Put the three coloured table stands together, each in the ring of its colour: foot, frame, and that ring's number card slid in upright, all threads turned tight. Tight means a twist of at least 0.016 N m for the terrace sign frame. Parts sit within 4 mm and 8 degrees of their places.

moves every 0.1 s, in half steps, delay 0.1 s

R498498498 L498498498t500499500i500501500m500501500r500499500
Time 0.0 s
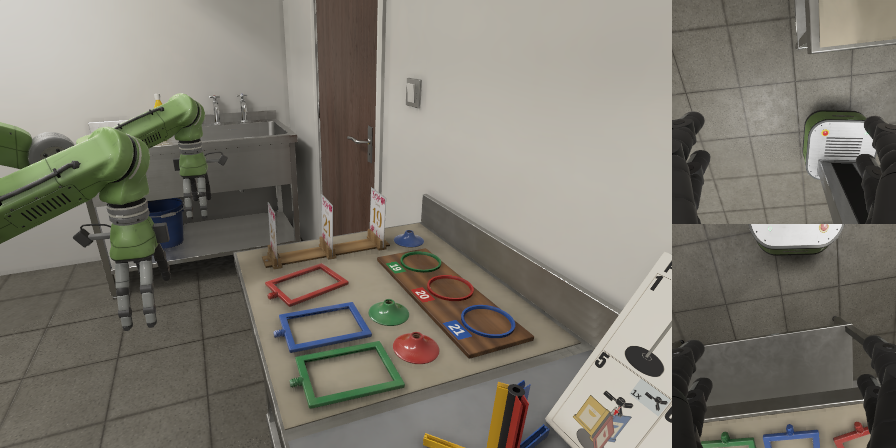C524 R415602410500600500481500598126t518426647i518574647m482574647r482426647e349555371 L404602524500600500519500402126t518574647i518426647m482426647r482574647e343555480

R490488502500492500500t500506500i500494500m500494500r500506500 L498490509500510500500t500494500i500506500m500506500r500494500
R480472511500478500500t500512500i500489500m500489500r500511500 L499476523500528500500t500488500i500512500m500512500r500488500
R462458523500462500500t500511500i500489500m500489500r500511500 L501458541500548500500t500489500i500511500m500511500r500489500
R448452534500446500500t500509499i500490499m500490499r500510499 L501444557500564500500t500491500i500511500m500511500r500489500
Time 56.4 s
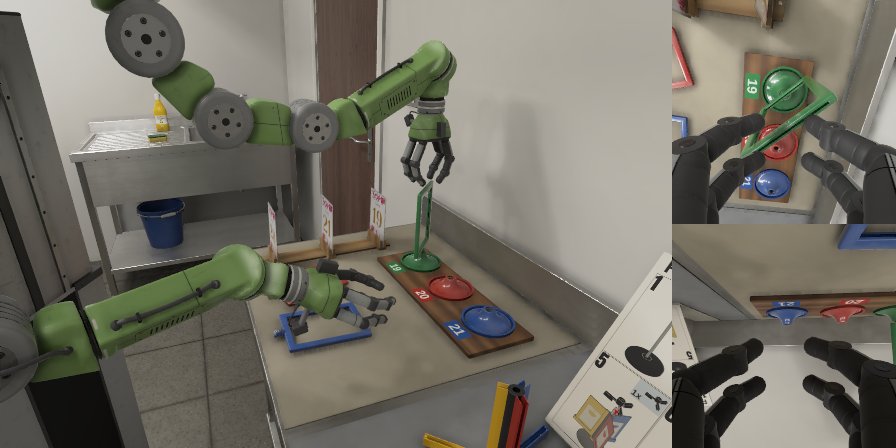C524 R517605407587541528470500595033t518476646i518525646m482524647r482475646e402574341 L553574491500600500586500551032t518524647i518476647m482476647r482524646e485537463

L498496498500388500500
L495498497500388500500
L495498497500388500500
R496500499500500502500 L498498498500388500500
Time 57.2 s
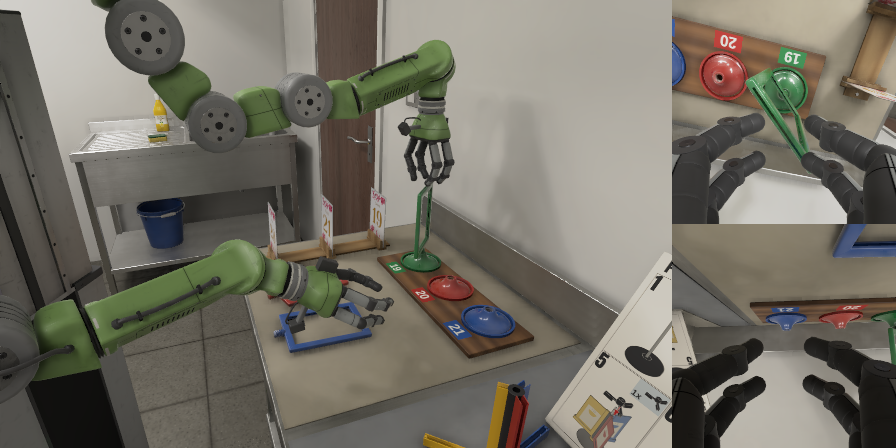C524 R515606407584546527470500595033t518476646i518525646m482524647r482475646e402574341 L553574491500600500440500580032t518524647i518476647m482476647r482524646e483524461

R465516508489500535500e511502512 L498498498500388500500e502500500
R465518508488500538500e513498511 L498498498500388500500e502500502
R467518509488502538500e515496513 L498498498500388500500e502500502
R467518507488502539500e518496515 L498498498500388500500e502498500
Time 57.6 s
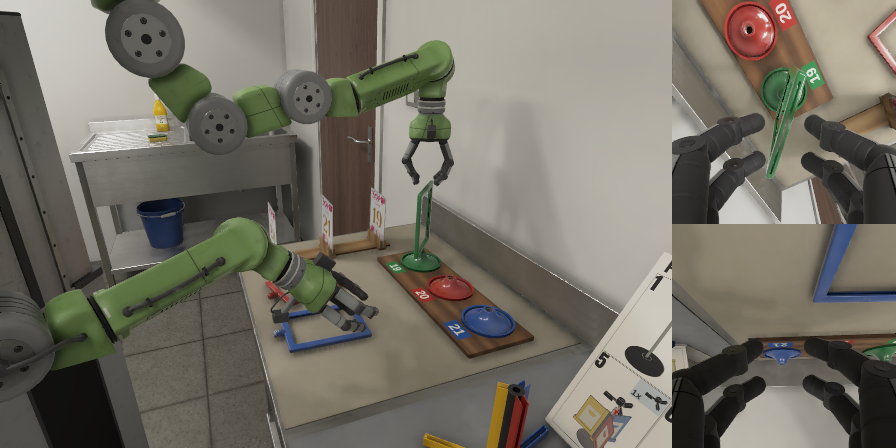C524 R508611408570567523470500595033t518476646i518525646m482524647r482475646e405574344 L553575491500600500400500509032t518524647i518476647m482476647r482524646e482523461

R467518507488500539500e520494518 L498498498500388500500e502500500
R467520507486500540500e520494516 L496496499500388500500e502500500
R467520507486502538500e523492521 L495496497500388500500e502502500
R469520507486502538500e523490521 L497498497500388500500e502502500
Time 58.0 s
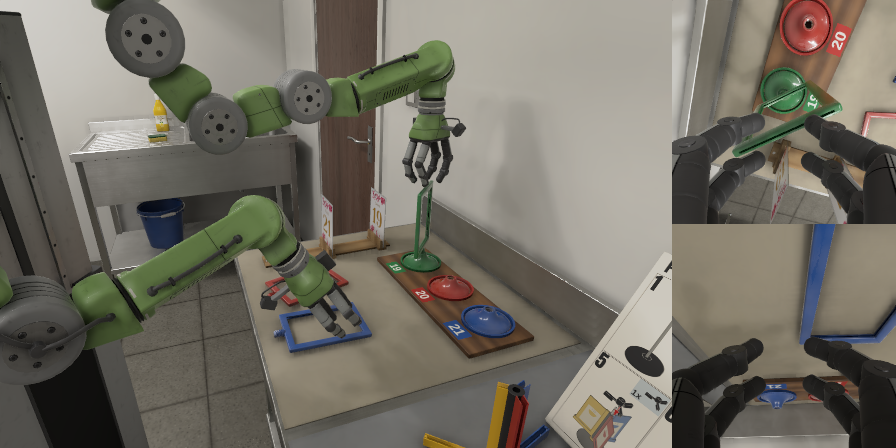C524 R500616410549586516470499595033t518476646i518525646m482524647r482475646e412573349 L553575491500600500426500433032t518524647i518476647m482476647r482524646e482523461

R469520509486500540500e525490521 L498498498500388500500e502498500
R469520507486500540500 L498498498500386500500e502500502
R469520507488502539500e530484524 L496498499500386500500e502498500
R469520507489502535500 L496498499500390502500e502498500
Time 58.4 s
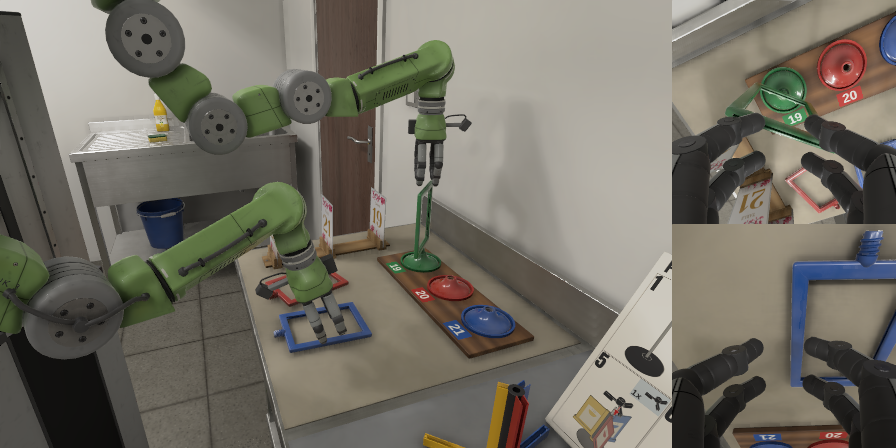C524 R494621412527596509470500595033t518476646i518525646m482524647r482475646e420569356 L553575491500600499490499400032t518524647i518476647m482476647r482524646e482523461

R473518506490500531500 L495498497500406502500
R480510504493500522500 L497496497502428500500
R487506499496500511500 L497498497502460500500
Re508462506 L497496497500486500500
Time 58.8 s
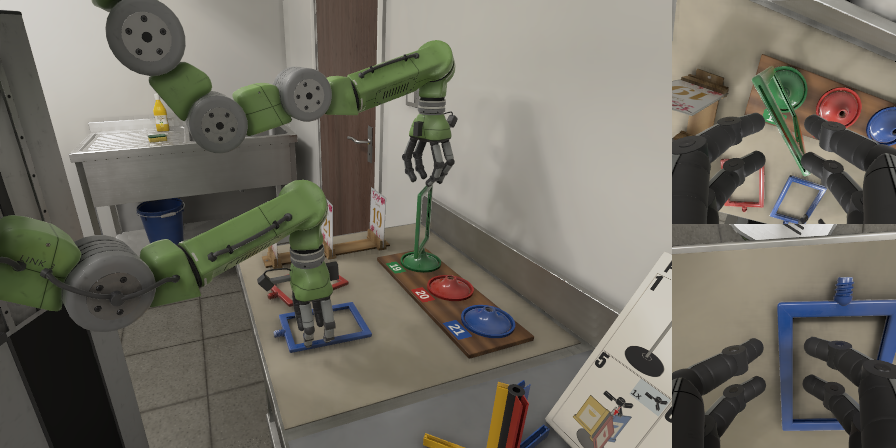C524 R487625413502600500471500596033t518476646i518525646m482524647r482475646e427566362 L553575491500600500565500424032t518524647i518476647m482476647r482524646e482522461

Re505466503
L496498499
hold
hold
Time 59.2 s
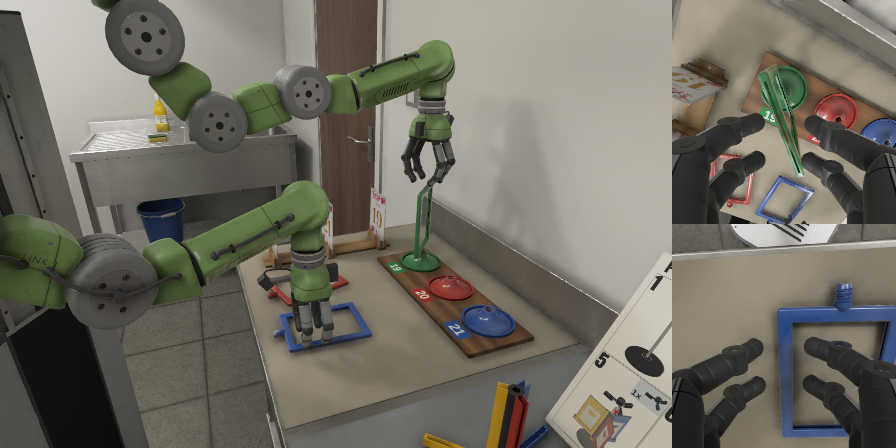C524 R486625413500600500471500596033t518476646i518525646m482524647r482475646e427566362 L553575490499600500569500428032t518524647i518476647m482476647r482524646e482521461

hold
L498498498
hold
L496498499
hold
Re503464505
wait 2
R498506500t500504500i500495500m500494500r500505500 L498512498t500495500i500505500m500505500r500495500
R498516502500502502500 L498528498
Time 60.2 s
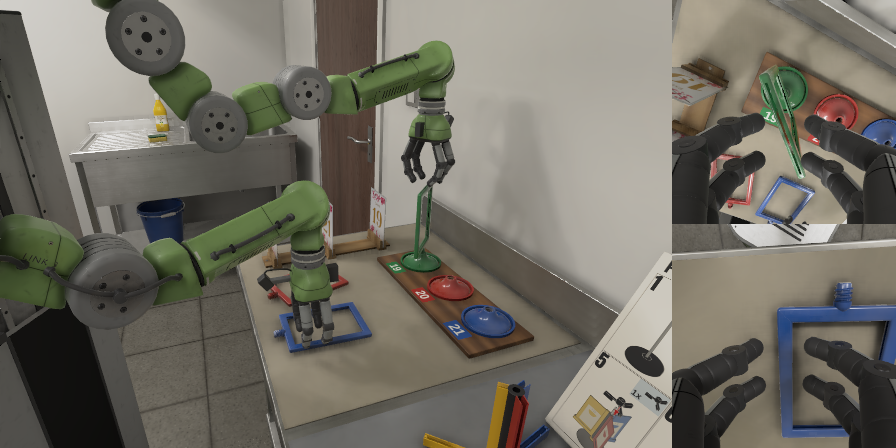C524 R487625413500600500471500596033t518476646i518525646m482524647r482475646e427566362 L553575491499600500569500428032t518524647i518476647m482476647r482524646e482521461

R498524502t500504500i500495500m500494500 L495530497t500495500i500505500m500505500r500495500
R498526500500500500500t500504500i500495500m500494499r500505500 L497520497500502498500t500495500i500505500m500505500r500495500
R498522498t500504500i500495500m500494500 L498510498t500495500i500505500m500505500r500495500
R498514498t500504500i500495500m500495500r500505500 L496500499502504500500t500495500i500505500m500505500r500495500
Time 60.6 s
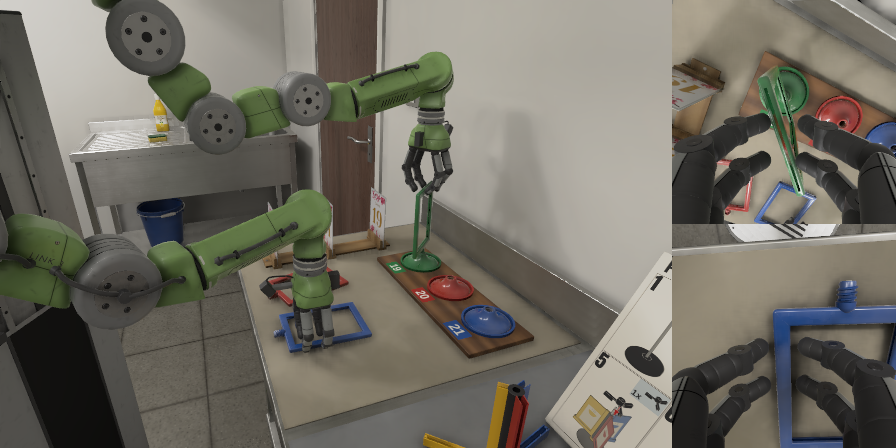C524 R487630414499600500472500596022t518481646i518519647m482517647r482481646e428566363 L553581491500600499569500427020t518518647i518482647m482482647r482518647e482525461

R498506498t500504500i500495500m500495500r500505500 L496498499500506500500t500495500i500505500m500505500r500495500
Rt500504500i500495500m500495500r500505500 L497498497500512500500t500495500i500505500m500505500r500495500
Rt500505500i500495500m500498500r500505500 L498498498500522500500t500495500i500505500m500505500r500495500
Rt500503499i500494498m500494498r500506498 L500498498500534500500t500499500i500501500m500505500r500494500
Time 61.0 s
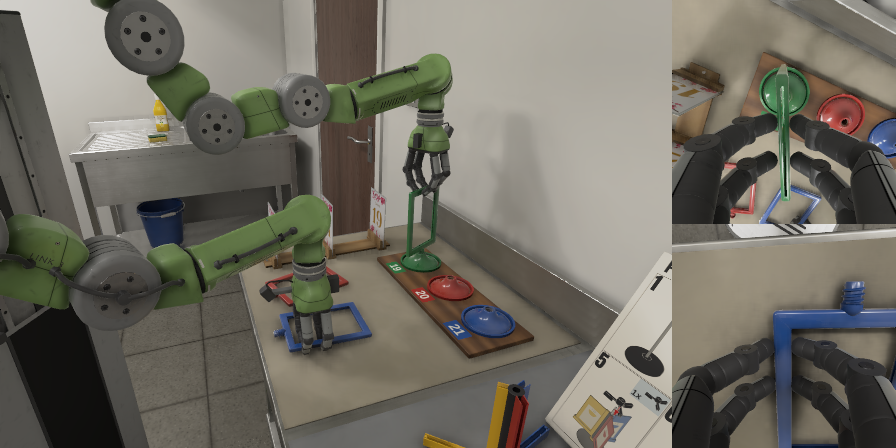C524 R487632414500600500471500596012t518485647i518514647m482513647r482485647e428567363 L553581491500600500565500424008t518511647i518487647m482488647r482513647e482525461

Rt500511494i500482491m500481491r500518491 L500498498500552500500t500496498i500507497m500506497r500494497
Rt500519490i500471484m500471484r500529485 L498500498500574500500t500487494i500519491m500518491r500482491
Rt500521489i500469482m500468482r500530483e502498502 L498500498500594500500t500480489i500529483m500528483r500472483e502524502
L498500498500608498500t500478487i500531481m500531481r500469481
